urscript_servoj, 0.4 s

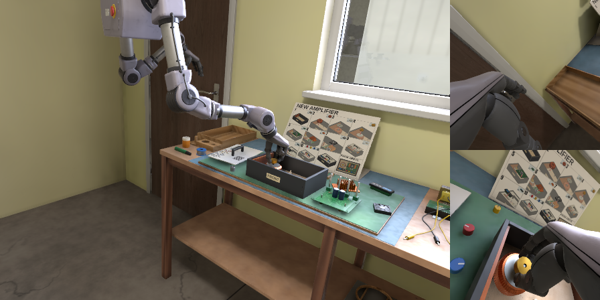R joints -3 17 85 19 -45 -2, 460 -384 78, 0 1 -100, 100 -1 0, 24, tips 15 27 124, 22 66 125, 5 66 125, -12 42 56, -28 41 51. L joints 3 19 133 15 -97 13, 440 320 353, 0 0 -100, -100 0 0, 96, tips 15 12 123, 26 -105 124, 5 -106 125, -16 -106 122, -40 -102 103. Torso joints 656. Base. Camera -432 -1283 536, 55 77 -32, 83 -56 7
servoj([-0.0446, 0.2909, 1.4766, 0.3272, -0.7907, -0.0327]) # right
rq_move(192) # right
set_thumb([0.015, 0.027, 0.124]) # right
set_index([0.022, 0.066, 0.125]) # right
set_middle([0.005, 0.066, 0.125]) # right
set_ring([-0.012, 0.042, 0.056]) # right
set_little([-0.028, 0.041, 0.051]) # right
servoj([0.0481, 0.3276, 2.3136, 0.2705, -1.6889, 0.2215]) # left
rq_move(0) # left
set_thumb([0.015, 0.012, 0.123]) # left
set_index([0.026, -0.105, 0.124]) # left
set_middle([0.005, -0.106, 0.125]) # left
set_ring([-0.016, -0.106, 0.122]) # left
set_little([-0.040, -0.102, 0.103]) # left
set_torso([0.656])
set_base([0.000, 0.000, 0.0000])

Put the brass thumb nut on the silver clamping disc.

servoj([0.0334, 0.0874, 1.3232, -0.4875, -0.9843, 1.1032]) # right
rq_move(230) # right
set_thumb([0.016, 0.043, 0.119]) # right
set_index([0.021, 0.057, 0.123]) # right
set_middle([0.005, 0.057, 0.122]) # right
servoj([0.0484, 0.3258, 2.3132, 0.2692, -1.6888, 0.2204]) # left
